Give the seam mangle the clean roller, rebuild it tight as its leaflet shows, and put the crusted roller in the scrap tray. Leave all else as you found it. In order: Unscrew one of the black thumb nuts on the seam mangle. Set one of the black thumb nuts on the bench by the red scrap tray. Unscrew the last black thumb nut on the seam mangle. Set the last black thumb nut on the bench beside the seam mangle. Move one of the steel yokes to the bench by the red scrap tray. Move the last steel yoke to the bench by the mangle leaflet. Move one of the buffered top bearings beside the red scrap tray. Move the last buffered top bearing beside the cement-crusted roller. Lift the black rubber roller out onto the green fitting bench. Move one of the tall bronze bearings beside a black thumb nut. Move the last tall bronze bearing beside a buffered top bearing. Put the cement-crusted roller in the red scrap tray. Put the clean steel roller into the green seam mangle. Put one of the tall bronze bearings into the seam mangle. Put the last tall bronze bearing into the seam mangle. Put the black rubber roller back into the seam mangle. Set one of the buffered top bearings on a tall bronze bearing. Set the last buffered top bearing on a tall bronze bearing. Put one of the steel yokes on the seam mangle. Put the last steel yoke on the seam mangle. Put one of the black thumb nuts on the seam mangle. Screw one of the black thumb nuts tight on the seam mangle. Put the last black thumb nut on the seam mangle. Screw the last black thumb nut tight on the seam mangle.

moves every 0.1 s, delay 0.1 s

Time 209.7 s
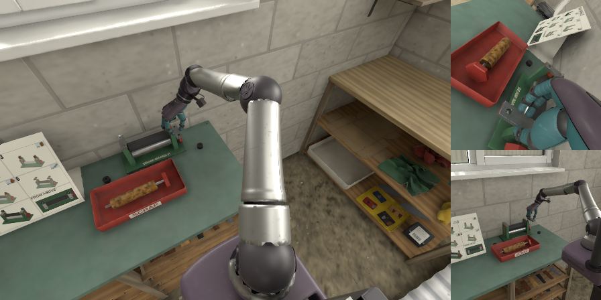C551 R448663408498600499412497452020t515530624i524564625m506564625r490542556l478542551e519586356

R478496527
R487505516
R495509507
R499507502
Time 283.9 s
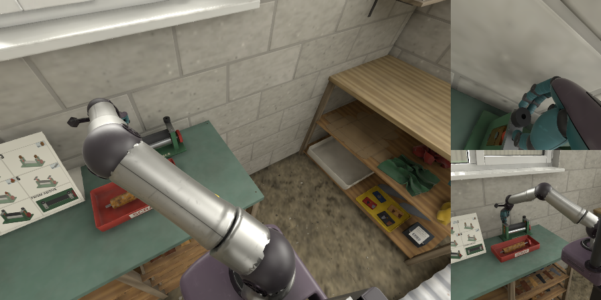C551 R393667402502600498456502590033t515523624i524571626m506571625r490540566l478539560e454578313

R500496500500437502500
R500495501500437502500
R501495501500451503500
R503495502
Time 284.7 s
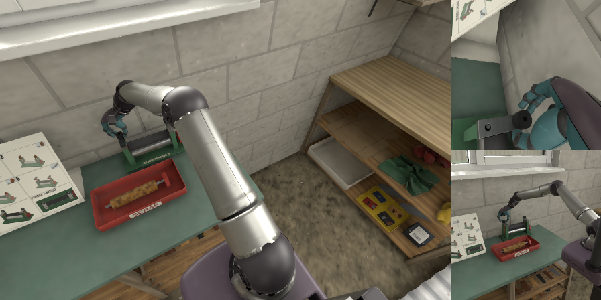C551 R392666402500600500401500514033t515523624i524571626m506571625r490540566l478539560e479583343

hold
hold
hold
R502499500500503500500
R502500499500521500500
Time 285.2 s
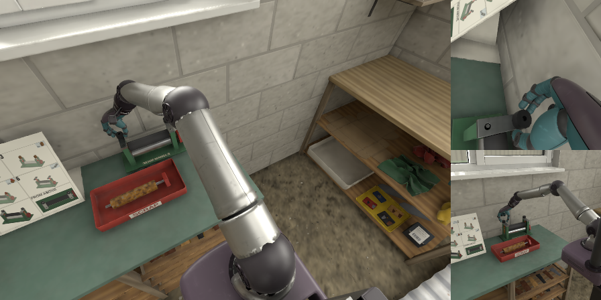C551 R392666402500600500401500514033t515523624i524571626m506571625r490540566l478539560e480583343

R502500499499542499500
R501500497500556500500
R502498499501561500500
R502497501501562500500
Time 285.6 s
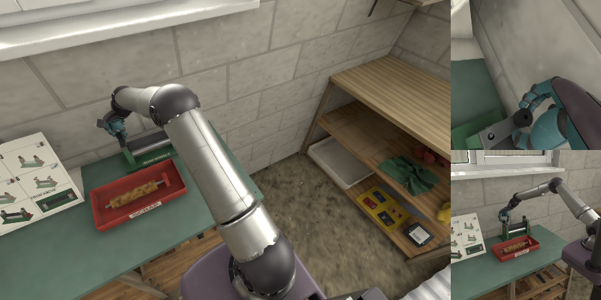C551 R392667401501600499413502549033t515523624i524571626m506571625r490540566l478539560e473576334

R502496502501562500500
R500495501502563500500
R500495500503565500500
R499495499503562499500
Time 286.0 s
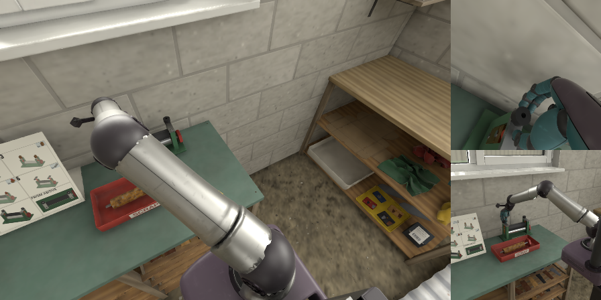C551 R393667402500600497466503594033t515523624i524572626m506571625r490540566l478539560e453580312

R499496498503555499500
R500498499502549499500
R502499498504538501500
R503500497508523504500
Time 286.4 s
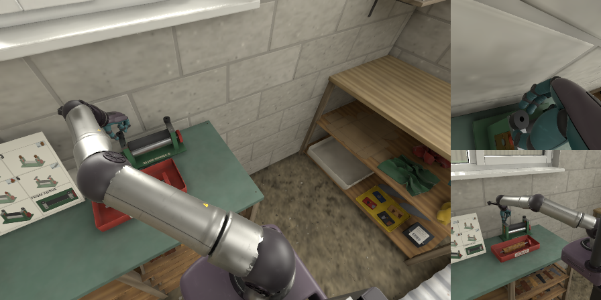C551 R393665403499600500531501595033t515523624i524571626m506571625r490540566l478539560e443598308

R503499495512510506500
R503497494514503508500e488492462
R504496497513501507500
R506497502
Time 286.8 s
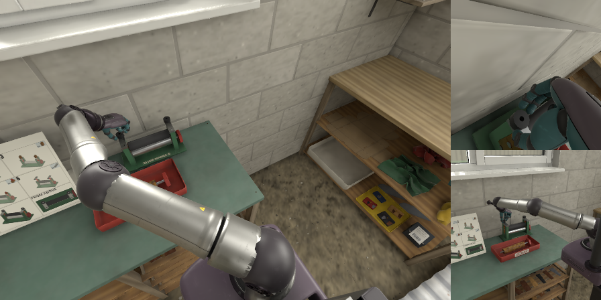C551 R393665402494599511550493586033t515523624i524571626m506571625r490540566l478539560e441600303

R503498510
R498499518
R497500523
R503500526t501504500
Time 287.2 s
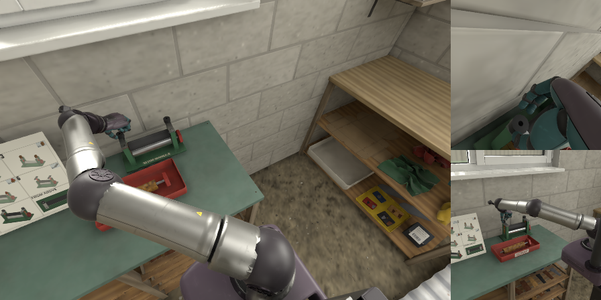C551 R393665405490598518550489586037t514519625i524571626m506571625r490540566l478539560e440601301

R514500522t502508500
R524499513t500511499
R528499499t497513499
R528499487t493515498
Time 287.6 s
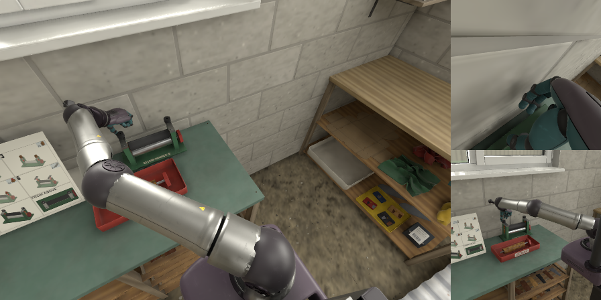C551 R394665411490598518551489586042t522514625i524571626m506571625r490540566l478539560e442603307

R522499479t489516498
R514499476t482516498
R504498479t473515498
R494499487t471515497
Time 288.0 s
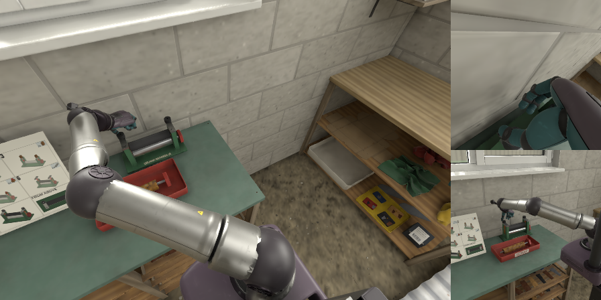C551 R398665406489598519551489585037t537519624i524571626m506571625r490540566l478539560e441597298

R488499500t470514496
R488499513t472511496
R496499521t475508495
R506499525t482507496
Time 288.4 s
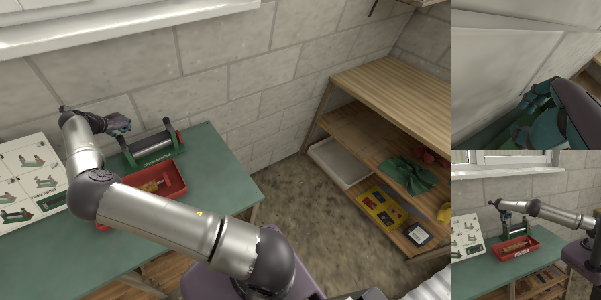C551 R393665405490598519551489585029t518527624i524571626m506571625r490540566l478539560e440601301

R517500522t488508496
R522500511t495502499
R522499497t510493504
R520499484t514491504
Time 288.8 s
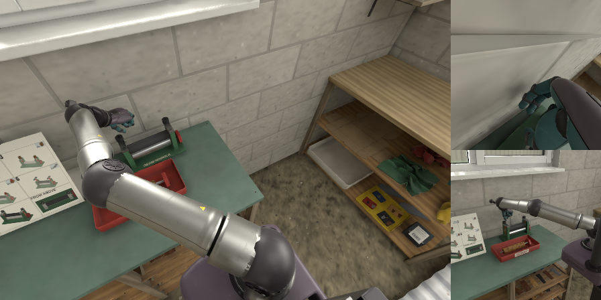C551 R395665412491598518551489585023t500533620i524571626m506571625r490540566l478539560e441603307

R513499477t513492503
R503499475
R492500480
R482500488t501495501
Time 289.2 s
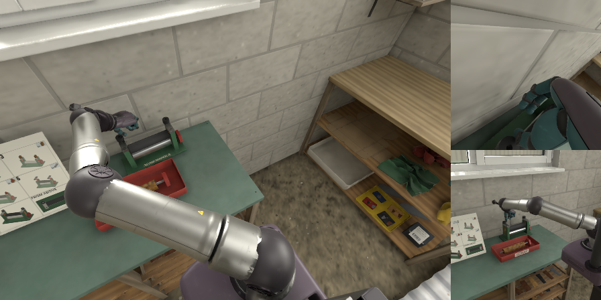C551 R400665406490598518551489586029t514527623i524571626m506571625r490540566l478539560e440597299

R476500499t501490502
R475500510t503485503
R481501518t508481504
R492502521t512478505
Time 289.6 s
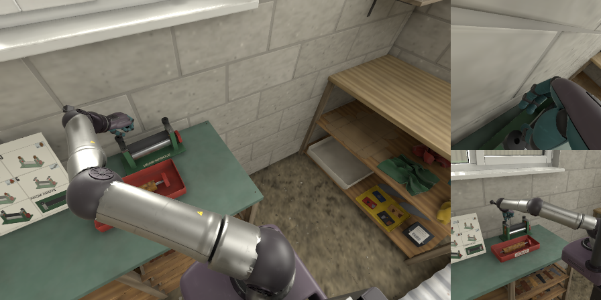C551 R395665406491598519551488585020t507536621i524571626m506571625r490540566l478539560e439600301

R509503518t506481503
R522499510t500499500
R525498498t497506499e498487484
R522498485t496508499e495484473
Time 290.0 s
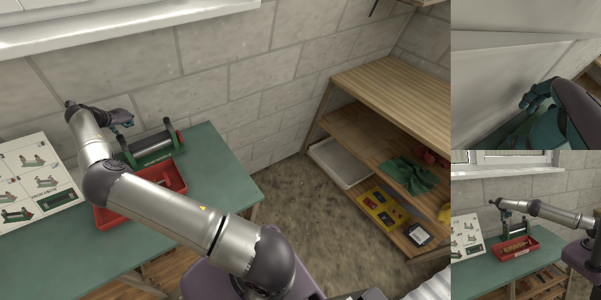C551 R395666412491598518551489586042t519514625i524571626m506571625r490540566l478539560e442602307

R513499477
R503499475t499502500
R491500479t499499500
R481501487
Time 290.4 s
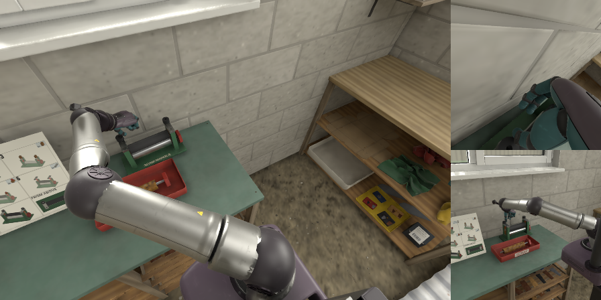C551 R400665406490598518551489585028t516528624i524571626m506571625r490540566l478539560e440597298

R475501498t499490502
R475500510t502484503
R481501518t507480504
R493503521t509476504
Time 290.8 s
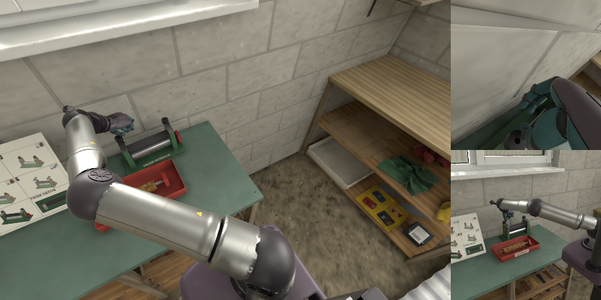C551 R394665406491598519551488585019t509537621i524571626m506571625r490540566l478539560e439601301

R509502518t504480502
R522498510t500498500
R527497500t498506500
R527499491t498509500
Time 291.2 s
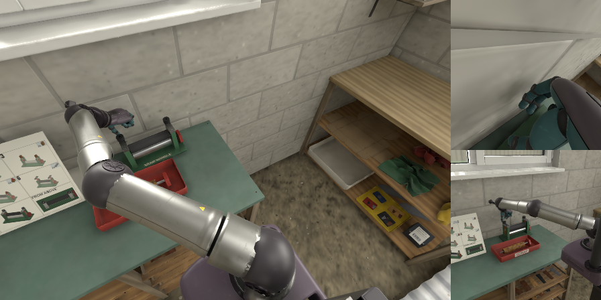C551 R395666411491598518551489586042t517514625i524571626m506571625r490540566l478539560e442603307

R520499482
R509499472
R495499472497500499500
R485499482492500496500
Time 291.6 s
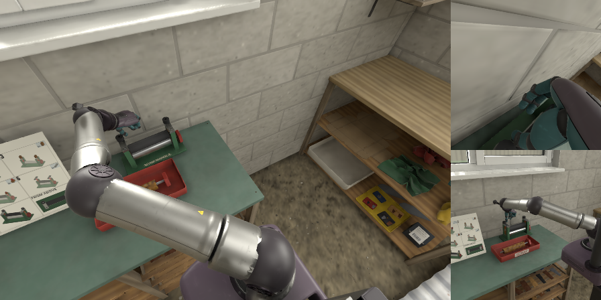C551 R402666407490598518550489586033t515522625i524571626m506571625r490540566l478539560e440597299

R478500493488500494500
R474500500486500492500t503494500
R476500500487493493500t507491501
R482499499491479496500t514488502
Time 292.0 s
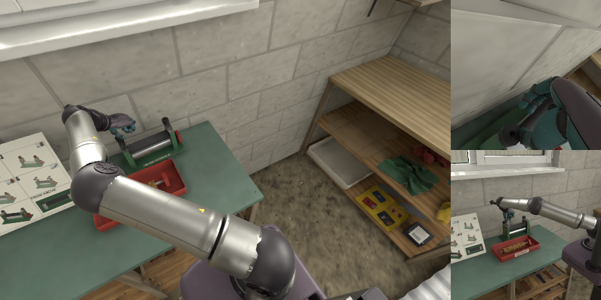C551 R397666403497600508550495586025t504531622i524571626m506571625r490540566l478539560e441600305

R487498497496467499500t520486504
R489497495498456501500t524486504
R491497495500446502500t527486503
R493498496500440502500t529491502
